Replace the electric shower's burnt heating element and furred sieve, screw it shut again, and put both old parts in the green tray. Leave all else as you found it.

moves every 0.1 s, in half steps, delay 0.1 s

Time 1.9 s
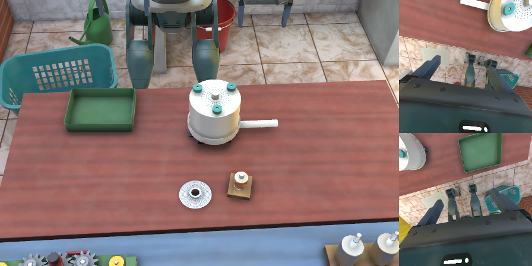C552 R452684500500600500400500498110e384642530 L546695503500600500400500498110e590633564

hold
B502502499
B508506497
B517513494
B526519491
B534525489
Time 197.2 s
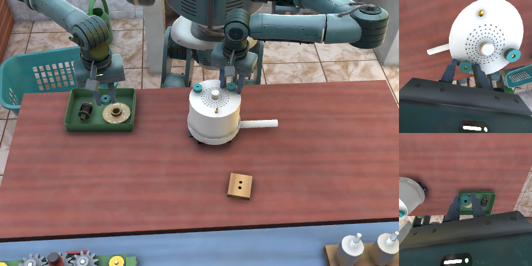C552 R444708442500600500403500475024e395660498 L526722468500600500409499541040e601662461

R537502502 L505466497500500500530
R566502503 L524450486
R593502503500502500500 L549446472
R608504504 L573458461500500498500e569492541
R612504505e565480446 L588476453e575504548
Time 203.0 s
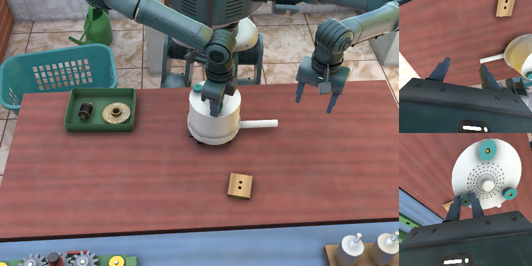C552 R515721447500600500556500583023e449644473 L577708441500600500409500542070e633668487

R501510498498620500500
R501510496499620502500
R501510496500620502500
R501510496498618500500
R499510496499618502500e532468521
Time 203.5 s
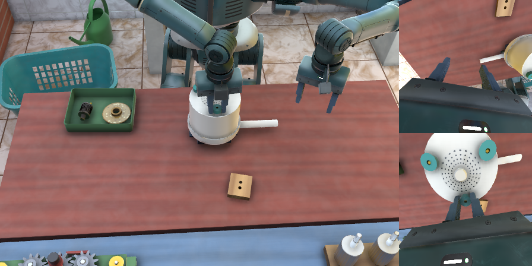C552 R515721447500600501600500503023e452639476 L577708441500600500409500542070e633668487

R499510496500620502500e534468523
R499510496499620502500
R499510496499604502510
R497508497500528502500
R500504498500442500500
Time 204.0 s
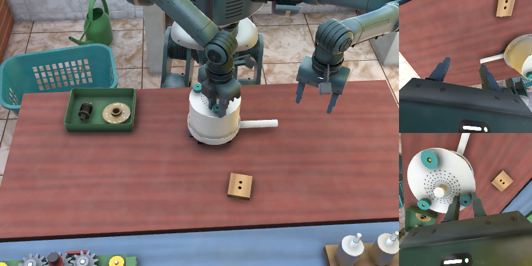C552 R515722446500600500561500421032e460631481 L577709441500600500409500542070e633668487

R500500500500394500500
R500500500500384500500
R500500500500384500500
R500500500500382500500
R500500500500382500500e480528484
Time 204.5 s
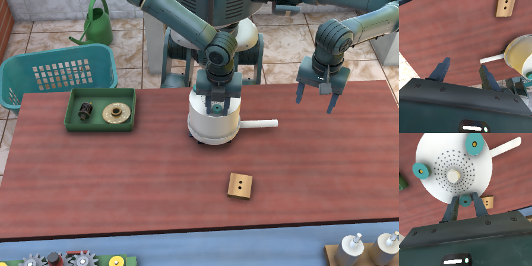C552 R515722446500600500600500501033e454638477 L577708441500600500409500542070e633668487

R500502500502382500500
R500502500502384500500
R500500500502384500500
R500500500500384500500e487524489
R500500500500382498500
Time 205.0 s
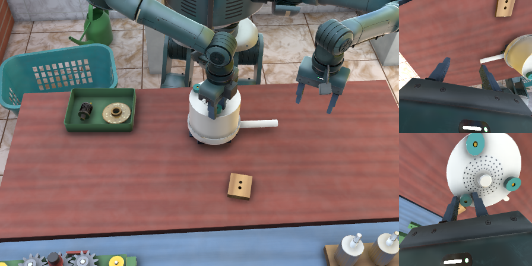C552 R515722446499600500539500592033e448647472 L577708441500600500409500542070e633668487

R500500500501384498500
R500502500502384500500
R502500500500382500500e494520493
R500500500500384500500
R500500502500384500500
